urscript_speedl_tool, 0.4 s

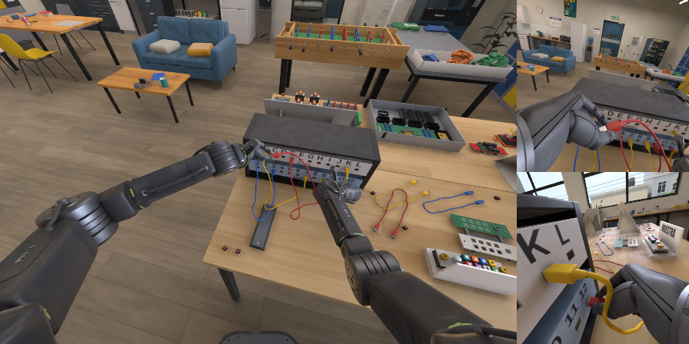R 364 650 496, 27 66 70, 93 0 -36, 3, tips 11 28 106, 13 50 107, 5 37 59, -8 34 53, -18 34 47. L 37 441 461, 76 64 13, 17 0 -98, 3, tips 15 -28 104, 15 -49 105, 5 -38 53, -9 -36 47, -18 -35 43. Base. Head 0 48. Camera 743, 0 75 67, 100 0 0

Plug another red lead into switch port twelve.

speedl(in_tool([-0.007, 0.001, -0.004, 0.05, 0.01, -0.04]), a=5) # right
rq_move(255) # right
set_thumb([0.000, 0.000, 0.000]) # right
set_index([0.000, 0.000, 0.000]) # right
set_middle([0.000, 0.000, 0.000]) # right
set_ring([0.000, 0.001, 0.003]) # right
set_little([0.000, 0.000, 0.000]) # right
speedl(in_tool([0.000, 0.000, 0.000, 0.00, 0.00, 0.00]), a=5) # left
rq_move(253) # left
set_thumb([0.000, 0.000, 0.000]) # left
set_index([0.000, 0.000, 0.000]) # left
set_middle([0.000, 0.000, 0.000]) # left
set_ring([0.000, 0.000, 0.000]) # left
set_little([0.000, 0.000, 0.000]) # left
set_base([0.000, 0.000, 0.000])
set_head([0.00, 0.00])
